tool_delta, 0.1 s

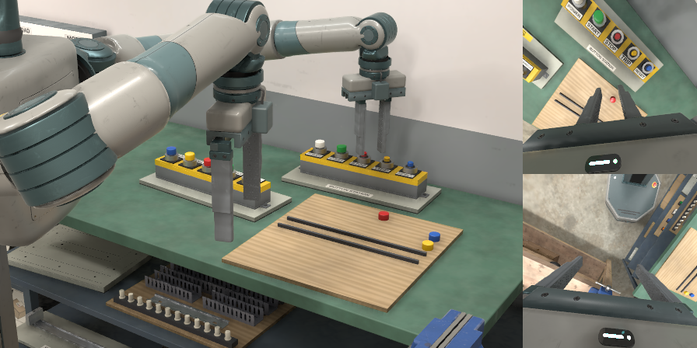R -34 509 1100, 0 100 0, 25 0 97, 128. L 238 676 1790, 0 100 0, 96 0 29, 39. Base. Camera 820, 0 38 92, 100 0 0

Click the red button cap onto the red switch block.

R500500500500500500500 L440499529500500500500 B500500500
